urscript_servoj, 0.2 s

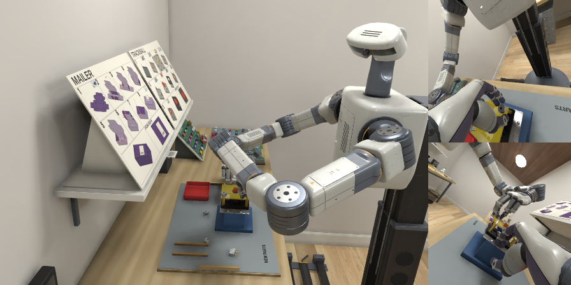R joints 43 47 -61 96 132 -50 -84, 468 -66 935, -1 59 -81, -4 81 59, 28, tips 15 25 124, 24 68 126, 7 69 125, -10 40 66, -22 39 59. L joints 70 33 -73 99 110 -86 -71, 430 58 996, 0 0 -100, 70 71 0, 24, tips 15 -27 124, 24 -65 125, 6 -67 125, -9 -40 66, -21 -39 59. Torso joints 741. Base. Camera 472 1118 1579, 6 -93 -36, -100 -8 2
servoj([0.7493, 0.8275, -1.0685, 1.6690, 2.3048, -0.8806, -1.4607]) # right
rq_move(180) # right
set_thumb([0.015, 0.025, 0.124]) # right
set_index([0.024, 0.068, 0.126]) # right
set_middle([0.007, 0.069, 0.125]) # right
set_ring([-0.010, 0.040, 0.066]) # right
set_little([-0.022, 0.039, 0.059]) # right
servoj([1.2272, 0.5754, -1.2681, 1.7246, 1.9147, -1.5056, -1.2363]) # left
rq_move(191) # left
set_thumb([0.015, -0.027, 0.124]) # left
set_index([0.024, -0.065, 0.125]) # left
set_middle([0.006, -0.067, 0.125]) # left
set_ring([-0.009, -0.040, 0.066]) # left
set_little([-0.021, -0.039, 0.059]) # left
set_torso([0.741])
set_base([0.000, 0.000, 0.0000])

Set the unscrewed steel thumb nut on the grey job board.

servoj([0.7515, 0.8213, -1.0841, 1.6505, 2.2869, -0.8822, -1.4546]) # right
rq_move(220) # right
set_middle([0.005, 0.055, 0.122]) # right
servoj([1.2275, 0.5700, -1.2689, 1.7147, 1.9157, -1.5083, -1.2396]) # left
set_thumb([0.016, -0.028, 0.124]) # left
set_index([0.024, -0.066, 0.126]) # left
set_base([0.000, 0.000, -0.0004])
